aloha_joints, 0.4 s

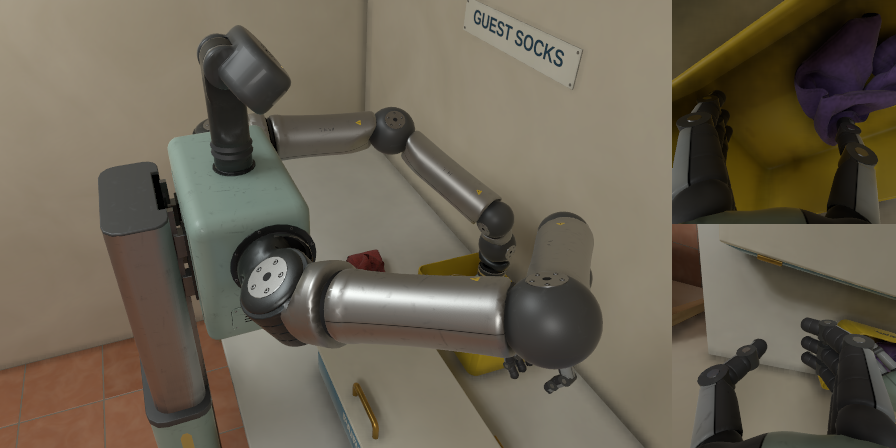R joints 122 49 -128 110 -71 14 38, 502 -302 202, 1 0 -100, -32 95 0, 39, tips 0 -29 145, 23 28 147, 0 28 146, -23 28 146. L joints 94 -6 -124 64 -60 18 40, 580 -34 50, -1 -1 -100, 55 83 -1, 126, tips 0 74 146, 23 -73 147, 0 -72 148, -23 -72 147. Torso joints 761. Base. Camera -60 -804 1017, 28 76 -58, 94 -34 -1
[1.639, -0.103, -2.161, 1.109, -1.044, 0.322, 0.694, 1.00, 0.000, 0.074, 0.146, 0.023, -0.073, 0.147, 0.000, -0.072, 0.148, -0.023, -0.072, 0.147, 2.134, 0.863, -2.228, 1.928, -1.242, 0.252, 0.661, 0.31, 0.000, -0.029, 0.145, 0.023, 0.028, 0.147, 0.000, 0.028, 0.146, -0.023, 0.028, 0.146, 0.761, 0.000, 0.000, 0.000]

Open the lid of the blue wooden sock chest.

[1.672, -0.090, -2.140, 1.139, -1.067, 0.329, 0.701, 1.00, 0.000, 0.076, 0.145, 0.023, -0.074, 0.147, 0.000, -0.074, 0.147, -0.023, -0.074, 0.146, 2.135, 0.886, -2.220, 1.953, -1.223, 0.245, 0.640, 0.32, 0.000, -0.029, 0.145, 0.023, 0.027, 0.147, 0.000, 0.028, 0.146, -0.023, 0.027, 0.146, 0.761, 0.000, 0.000, 0.000]
